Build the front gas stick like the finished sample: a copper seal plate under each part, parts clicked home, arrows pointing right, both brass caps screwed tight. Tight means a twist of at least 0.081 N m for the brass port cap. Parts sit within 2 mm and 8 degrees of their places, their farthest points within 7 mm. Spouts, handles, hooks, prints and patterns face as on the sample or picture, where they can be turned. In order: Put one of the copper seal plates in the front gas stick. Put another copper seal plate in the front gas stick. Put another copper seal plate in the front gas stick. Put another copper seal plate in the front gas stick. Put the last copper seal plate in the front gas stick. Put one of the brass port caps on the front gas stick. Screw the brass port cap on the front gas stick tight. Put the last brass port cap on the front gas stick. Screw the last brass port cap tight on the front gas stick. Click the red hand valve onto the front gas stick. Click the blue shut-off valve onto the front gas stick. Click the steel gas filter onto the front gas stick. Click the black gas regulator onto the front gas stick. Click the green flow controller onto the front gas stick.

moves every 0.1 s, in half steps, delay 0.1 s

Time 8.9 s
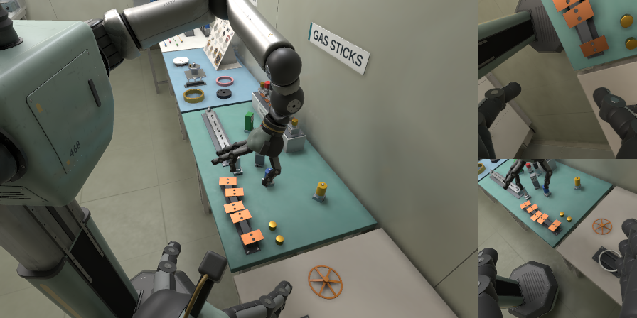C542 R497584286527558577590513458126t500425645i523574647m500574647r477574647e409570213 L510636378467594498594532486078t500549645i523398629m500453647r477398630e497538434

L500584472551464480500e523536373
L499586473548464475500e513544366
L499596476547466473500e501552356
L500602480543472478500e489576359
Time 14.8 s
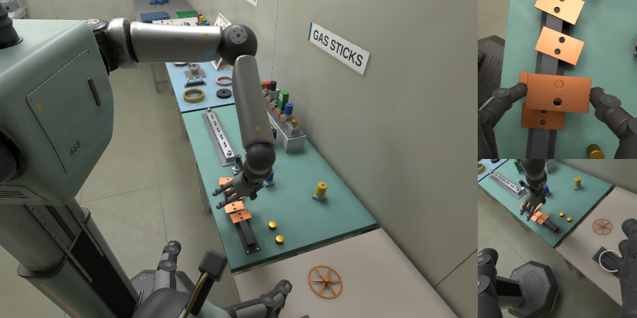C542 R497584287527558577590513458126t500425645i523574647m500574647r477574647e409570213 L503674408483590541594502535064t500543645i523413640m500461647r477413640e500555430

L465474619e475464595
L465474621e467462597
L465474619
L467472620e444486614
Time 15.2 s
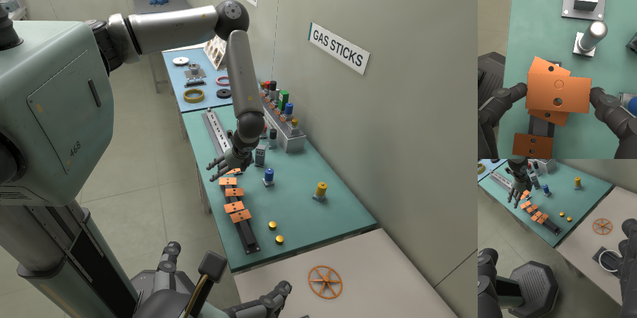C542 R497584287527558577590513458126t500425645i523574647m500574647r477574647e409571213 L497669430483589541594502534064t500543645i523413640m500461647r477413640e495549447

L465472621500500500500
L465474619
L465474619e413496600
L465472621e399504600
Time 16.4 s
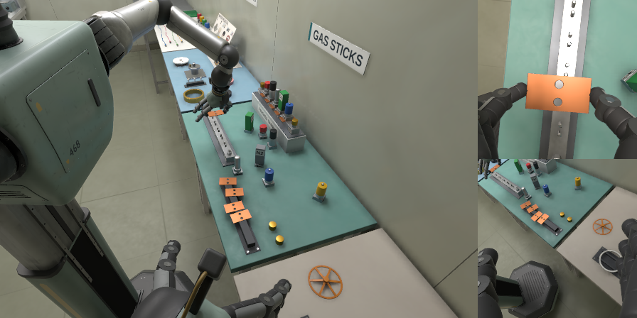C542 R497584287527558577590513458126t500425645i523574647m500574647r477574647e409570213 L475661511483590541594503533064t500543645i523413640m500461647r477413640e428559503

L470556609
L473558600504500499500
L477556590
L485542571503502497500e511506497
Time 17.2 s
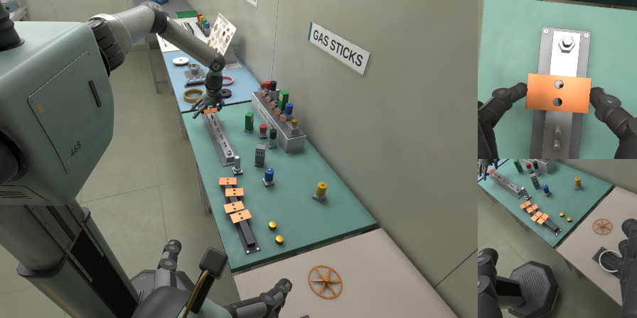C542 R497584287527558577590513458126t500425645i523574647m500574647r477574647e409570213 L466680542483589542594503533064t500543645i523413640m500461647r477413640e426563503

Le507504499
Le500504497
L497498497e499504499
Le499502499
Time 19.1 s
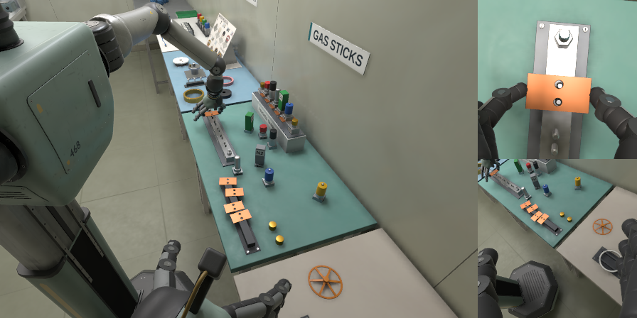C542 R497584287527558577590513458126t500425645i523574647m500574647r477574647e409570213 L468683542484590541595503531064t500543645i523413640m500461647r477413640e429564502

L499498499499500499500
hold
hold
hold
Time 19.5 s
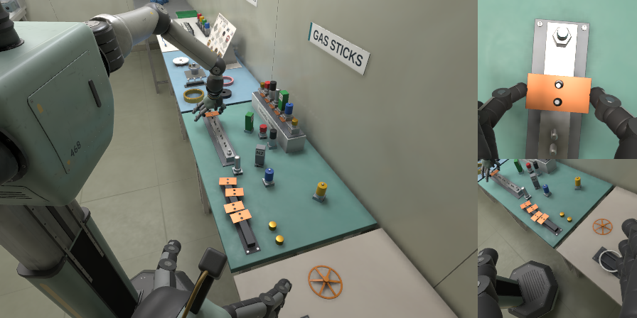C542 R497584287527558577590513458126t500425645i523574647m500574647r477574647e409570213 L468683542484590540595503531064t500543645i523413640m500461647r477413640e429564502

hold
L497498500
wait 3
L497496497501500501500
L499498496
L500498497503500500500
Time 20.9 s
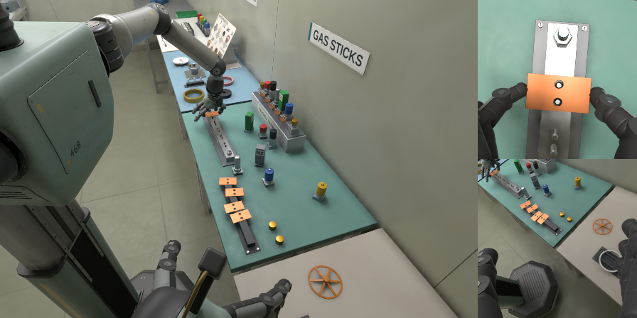C542 R497584287527558577590513458126t500425645i523574647m500574647r477574647e409570213 L468684541484589542595503531064t500543645i523413640m500461647r477413640e430564502

L499510499
L497516500500500500500
L499518499
hold
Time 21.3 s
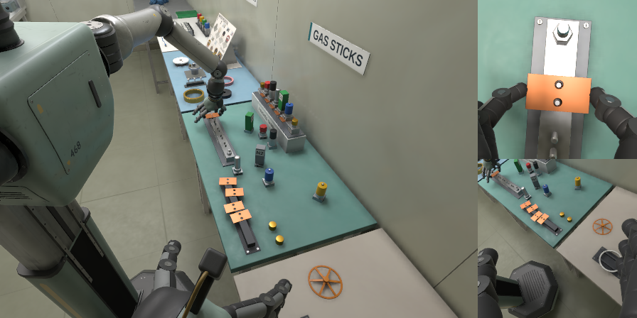C542 R497584287527558577590513458126t500425645i523574647m500574647r477574647e409570213 L468686541483589542595504531064t500543645i523413640m500461647r477413640e432565502

L497502500
hold
hold
L499500499t500496500m500505500
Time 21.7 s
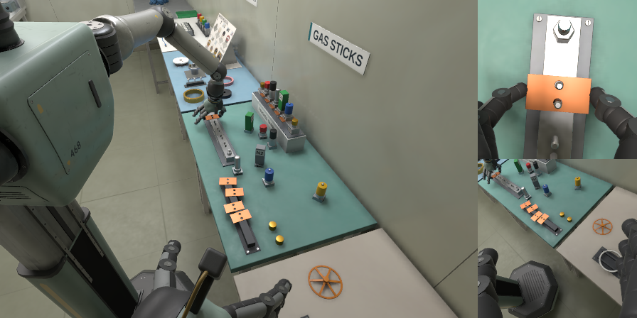C542 R497584287527558577590513458126t500425645i523574647m500574647r477574647e409570213 L468688541483589542595503531064t500543645i523413640m500461647r477413640e433566501

Lt500499500m500502500
Lt500501500m500499500e499506499
hold
Lt500501500m500499500
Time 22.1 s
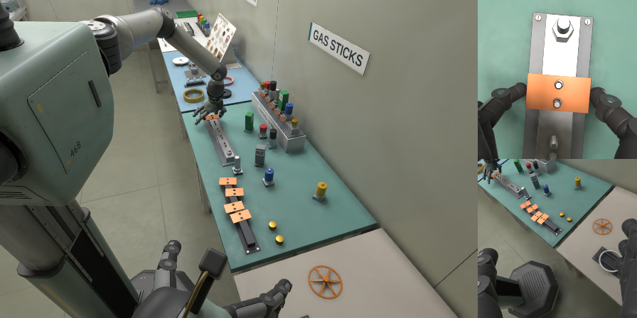C542 R497584287527558577590513458126t500425645i523574647m500574647r477574647e409570213 L468688541483589542595503531066t500544645i523413640m500460647r477413640e433566501

L499492499t500501500m500499500
L499476499t500503500m500497500
L500460494t500506500i500495497m500494500r500495497
L506448466t500505500i500491494r500491494
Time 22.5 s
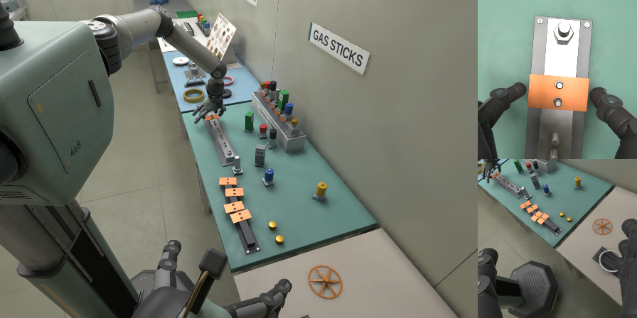C542 R497584287527558577590513458126t500425645i523574647m500574647r477574647e409570213 L468685541483589542595503531070t500545645i523413640m500458647r477413640e431566502

L512448432t500502500i500490493r500488492
L522460403500498500500i500491494
L527474386i500493495r500494495
L530482377500498500500i500496496r500497497
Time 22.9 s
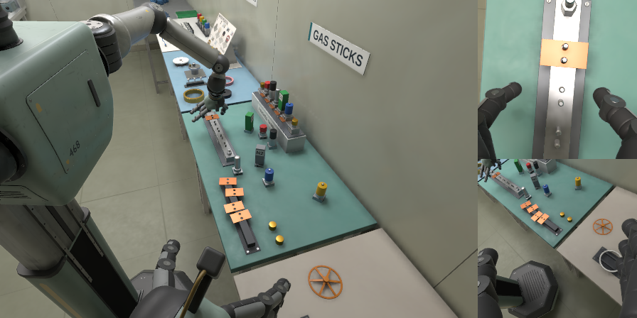C542 R496584287527558577590513458126t500425645i523574647m500574647r477574647e409570213 L471676525484589542595503532077t500548645i523401632m500454647r477400632e427563503

L529484376i500498498
L526486376
L525484377499498501500r500499499
L526484379497498500500e585500469
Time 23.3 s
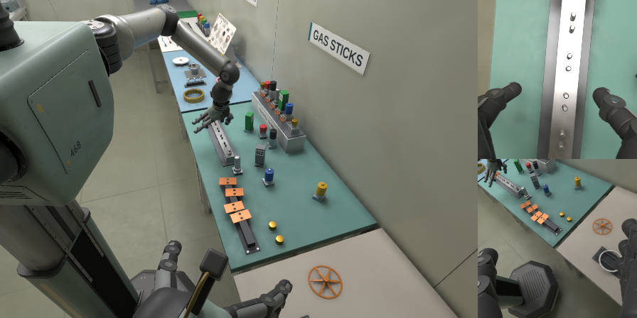C542 R497584287527558577590513458126t500425645i523574647m500574647r477574647e409570213 L479672495484589542595502532077t500548645i523400632m500454647r477398629e442565499

L526484379e599484458
L528484380500498500500i500496496e611478444
Re500498500 L529482379e612474431
L528484377499498501500e609474420
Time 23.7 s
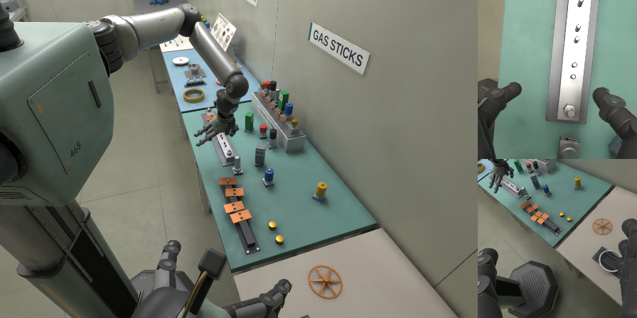C542 R497584287527558577590513458126t500425645i523574647m500574647r477574647e409570213 L484669472484590541595501533077t500548645i523400632m500454647r477398629e459562491

Re501494499 L526484376497498500500e608460404
L526484376e602452390
L526484379e587464389
L526490379500498500500e574478384
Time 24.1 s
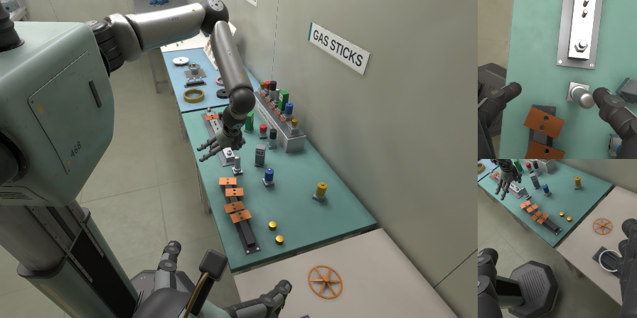C542 R497584287527558577590513458126t500425645i523574647m500574647r477574647e409570213 L491666446485590541594501533077t500548645i523400632m500454647r477398629e482554471

L528502380e563496387
L528514380e553502383
L526526381e545510377
L527536388499498499500e532528384
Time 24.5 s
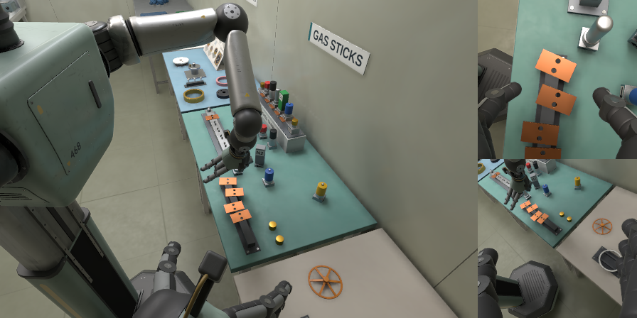C542 R497584287527558577590513458126t500425645i523574647m500574647r477574647e409571213 L497667420484590541594501534077t500548645i523400632m500454647r477398629e496552445

L525548391e523546393
Re503498500 L520550404e512552404
L519544417e503546415
L513534442e499534436
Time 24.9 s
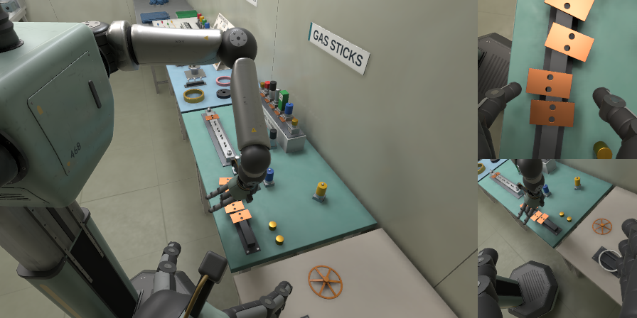C542 R497584286527558577590513458126t500425645i523574647m500574647r477574647e410571213 L502677397484590541593501536077t500548645i523400632m500454647r477398629e501560421

L509522463
L503510483
L500502497499500499500
hold
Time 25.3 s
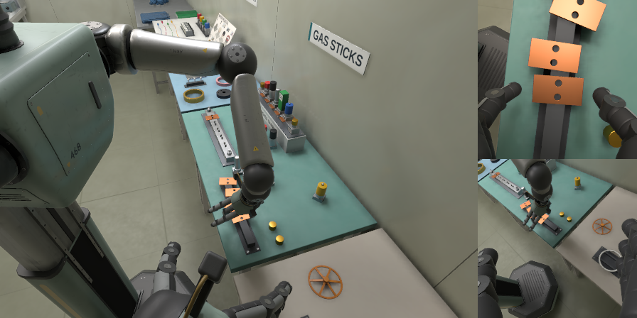C542 R497584286527558577590513458126t500425645i523574647m500574647r477574647e410571213 L504682389484590540594500535077t500548645i523400632m500454647r477398629e500566411

hold
L497500503
hold
L496500504
L497500506
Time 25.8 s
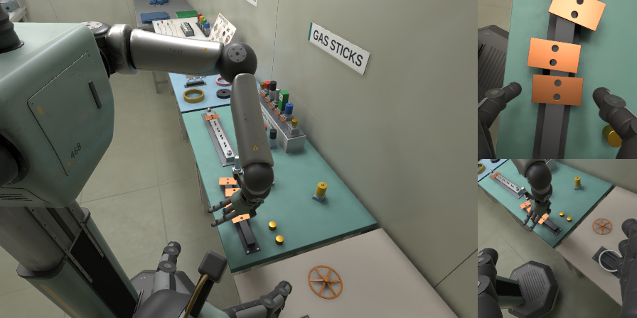C542 R497584286527558577590513458126t500425645i523574647m500574647r477574647e410571213 L504682389485590540594500535077t500548645i523400632m500454647r477398629e500566412

hold
hold
hold
L499518501499500501500
L500536500497500503500
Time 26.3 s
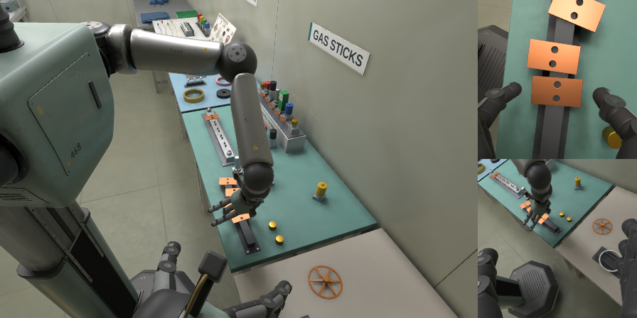C542 R497584287527558577590513458126t500425645i523574647m500574647r477574647e410571213 L504682390485590540594500535077t500548645i523400632m500454647r477398629e500566412

L500540500497500503500
L500536500
L499522501
L497506503
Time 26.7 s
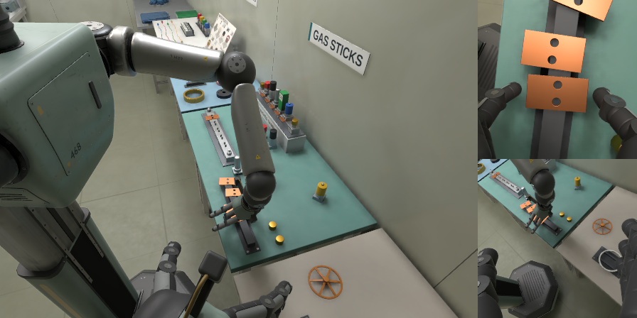C542 R497584287527558577590513458126t500425645i523574647m500574647r477574647e410571213 L504690389483591539593503536077t500548645i523400632m500454647r477398629e500572410

hold
hold
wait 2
L499498501
hold
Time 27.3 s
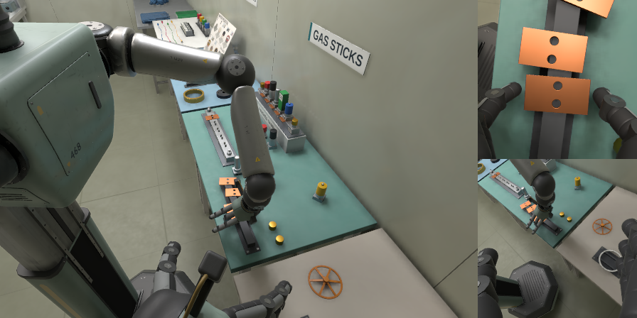C542 R497584287527558577590513458126t500425645i523574647m500574647r477574647e410571213 L504691389483591539593502536077t500548645i523400632m500454647r477398629e500572410

L499498501
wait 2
L499498501
L497498500
L497498500
hold
L499498501
hold
Lt500499500i500497497m500501500
Lt500495500m500505500
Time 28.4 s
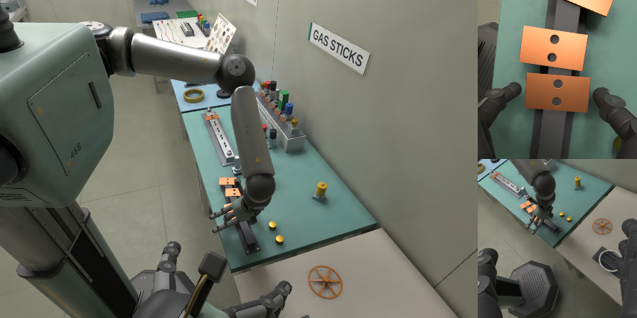C542 R497584287527558577590513458126t500425645i523574647m500574647r477574647e410571213 L504691389483591539593502536077t500548645i523400632m500454647r477398629e500572410

Lt500492500m500508500
Lt500489500i500497497m500511500
Lt500491500m500505500
Lt500500499m500502500
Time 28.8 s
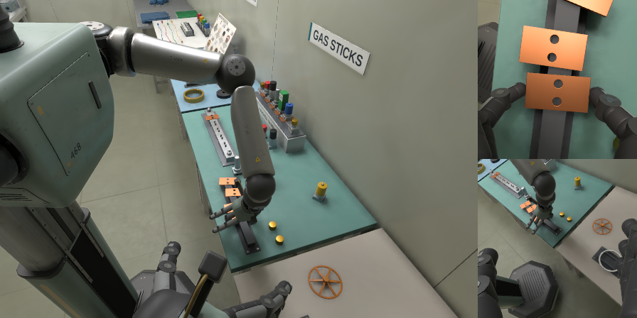C542 R497584287527558577590513458126t500425645i523574647m500574647r477574647e410571213 L504691389483591539593502536065t500542645i523401632m500460647r477398629e500572410

Lt500498499i500498499m500508499r500503503
Li500501501r500505504
Lt500496500i500503502m500508499r500506505
Lt500495500i500504503r500506505
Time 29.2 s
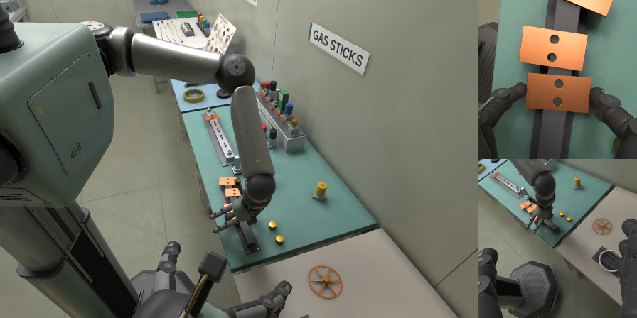C542 R497584287527558577590513458126t500425645i523574647m500574647r477574647e410571213 L504691389483591539593502536064t500543645i523401632m500461647r477401632e500572410

L497496503i500504503r500506505
L497478503i500506504r500507505
L496460510
L488452542i500505503
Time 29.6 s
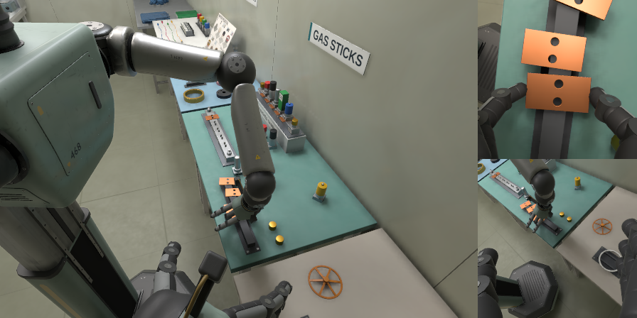C542 R497584286527558577590513458126t500425645i523574647m500574647r477574647e410571213 L504688389483591539593502536064t500542645i523407637m500461647r477408638e500571411

L481452578i500505503r500503502
L475456606500502500500e498454595
L470464620e491452599
L468468621
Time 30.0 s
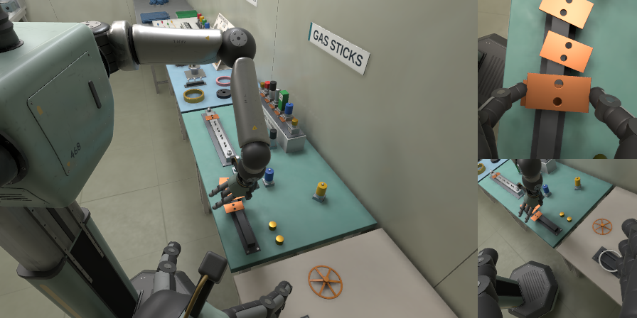C542 R497584287527558577590513458126t500425645i523574647m500574647r477574647e410571213 L500678407484591539594502534064t500542645i523413640m500461647r477412640e500562426

L470468620
L470466620
L470466623500502500500
L470468623e439476611
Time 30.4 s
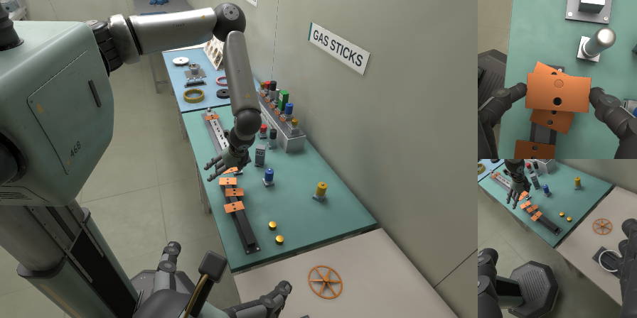C542 R497584287527558577590513458126t500425645i523574647m500574647r477574647e409571213 L494671433484591539594502534064t500542645i523413640m500461647r477412640e494553450

L468468624e426484613
L470468623
L471466624
L470466623503502500500
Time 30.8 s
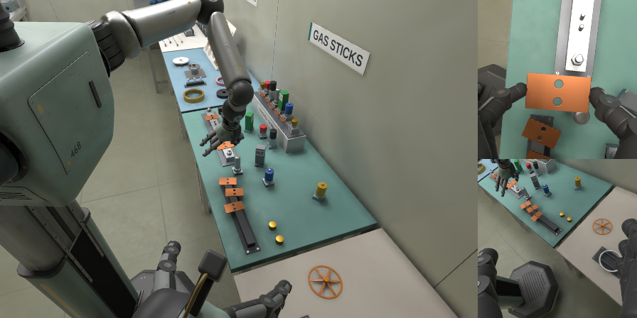C542 R497584287527558577590513458126t500425645i523574647m500574647r477574647e410571213 L488664459484591539594503534064t500542645i523413640m500461647r477412640e478548474

L470470623
L470480623501502499500
L470492623e377544569
L468512621e382564555
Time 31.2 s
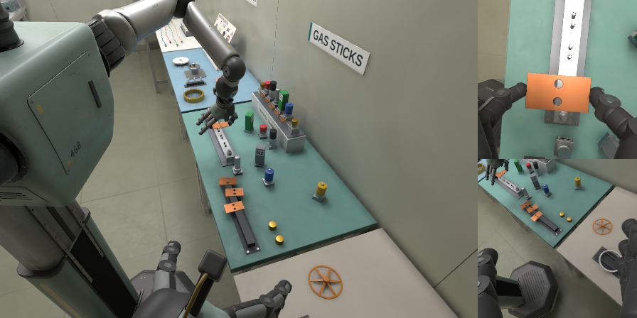C542 R497584287527558577590513458126t500425645i523574647m500574647r477574647e410571213 L482659486484591539595503532064t500542645i523413640m500461647r477412640e454548493

Re503498500 L470530620e402562535
L471550619503502500500e428546518
Re503498500 L474562607e458530508
Re496492501 L480564593e477520503
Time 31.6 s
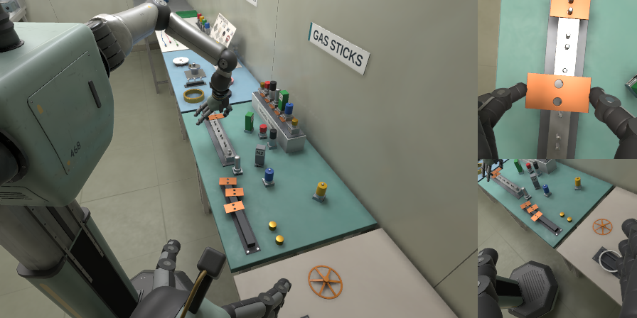C542 R497584287527558577590513458126t500425645i523574647m500574647r477574647e410571213 L475669514484591539595503532064t500542645i523413640m500461647r477412640e430562502

L483560579e493514499
L487548558
L493534535
L499520516
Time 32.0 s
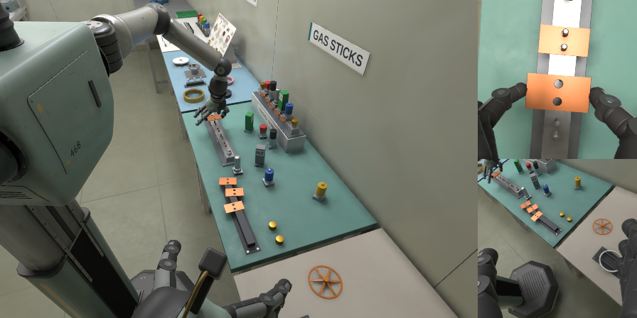C542 R497584287527558577590513458126t500425645i523574647m500574647r477574647e409570213 L472680526483590539595503532064t500542645i523413640m500461647r477412640e430564502

L497514503501502499500
L500508497
hold
hold
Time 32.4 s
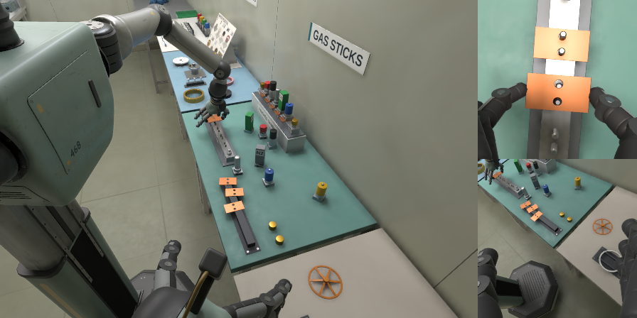C542 R497584287527558577590513458126t500425645i523574647m500574647r477574647e409570213 L472683528484590540595503531064t500542645i523413640m500461647r477412640e431565502

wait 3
L499498496
hold
L497498497
hold
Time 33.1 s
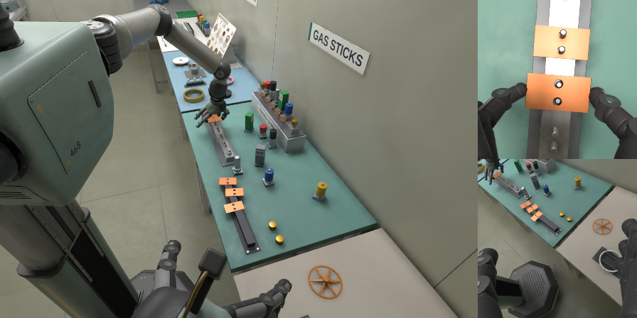C542 R497584287527558577590513458126t500425645i523574647m500574647r477574647e409570213 L472683527484590540595503531064t500542645i523413640m500461647r477412640e431565502

hold
L499502499
L500508497
L500512497503500500500
L499512499
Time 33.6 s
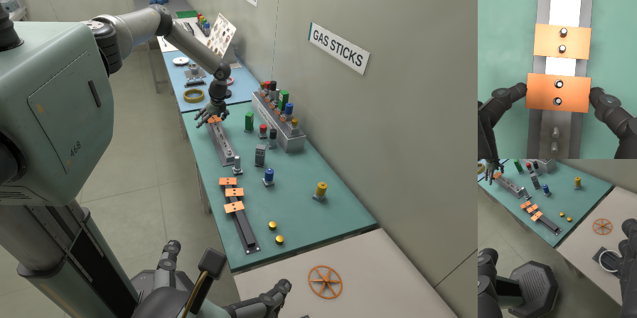C542 R497584287527558577590513458126t500425645i523574647m500574647r477574647e409570213 L472684527484590540595503531064t500542645i523413640m500461647r477412640e433565501

L500516500
L497518500
L497512500
hold
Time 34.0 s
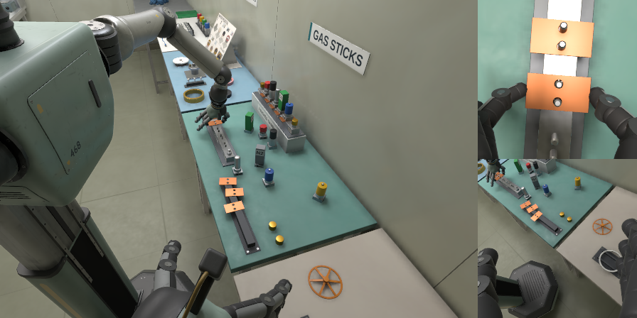C542 R497584287527558577590513458126t500425645i523574647m500574647r477574647e409570213 L472688527484590541595502531064t500543645i523413640m500461647r477412640e435566501

hold
hold
L499498499t500497500m500503500
L499500499t500499500m500500501
Lt500501500m500499500
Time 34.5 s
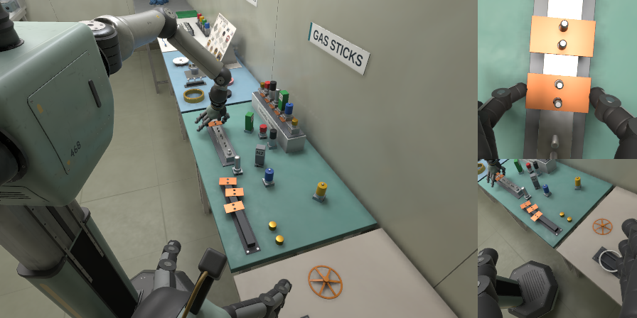C542 R497584287527558577590513458126t500425645i523574647m500574647r477574647e409570213 L473688527484590541595502531064t500543645i523413640m500461647r477412640e435566501

hold
Lt500502500m500499500
L497492500m500499500
L497476500t500505500i500499499m500495500r500499499
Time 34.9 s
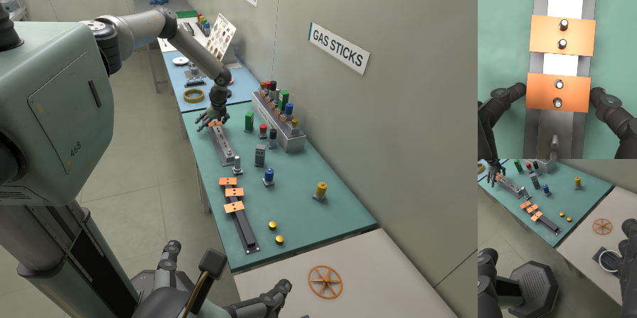C542 R497584287527558577590513458126t500425645i523574647m500574647r477574647e409570213 L473688527484590541595502531067t500544645i523413640m500459647r477412640e436566501

L499458493t500505500i500492495m500494500r500492495
L504448465t500504500i500489493r500489492
L513446431t500502500i500489492r500490492
L519458403i500492494
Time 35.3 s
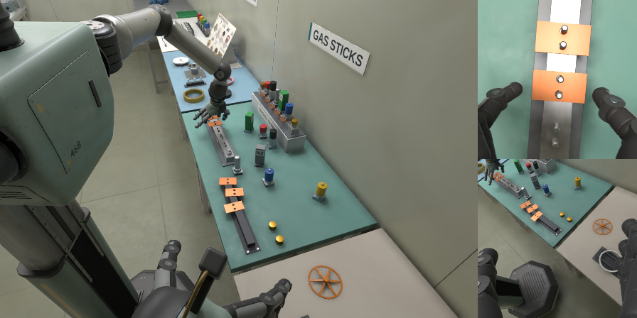C542 R497584287527558577590513458126t500425645i523574647m500574647r477574647e409570213 L473681524485590541595502531077t500548645i523406636m500454647r477404635e431564502

L523472381
L523480376499500501500i500497497
L523480373
L522480374i500499499
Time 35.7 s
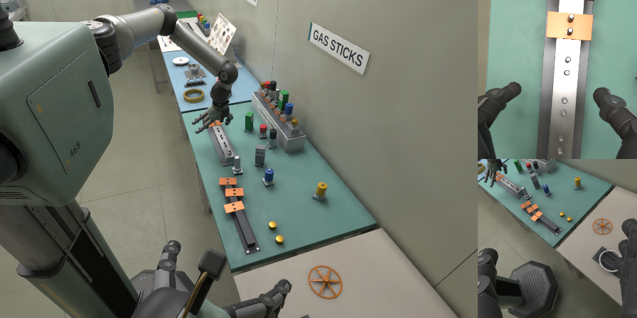C542 R497584287527558577590513458126t500425645i523574647m500574647r477574647e409570212 L478674500485590541595502530078t500549645i523399630m500453647r477404635e439564500

L522482371e601494457
L522482374e613474444
L523480376500500500500e614468433
L522480377e609470420
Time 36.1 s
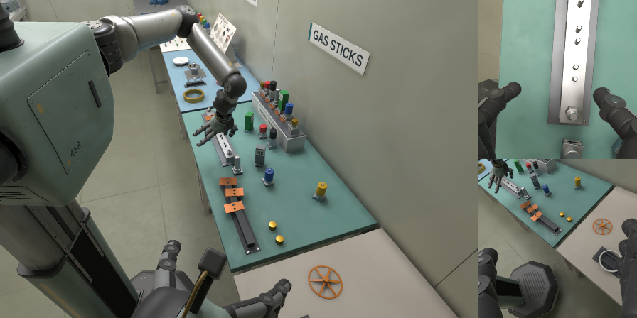C542 R497584287527558577590513458126t500425645i523574647m500574647r477574647e409571212 L484670470486590541595501530078t500549645i523398629m500453647r477404635e465561487

Re500494500 L523480373e611458399
L523484376499500499500e605454382
L523490379e588466379
L522502377e573492383
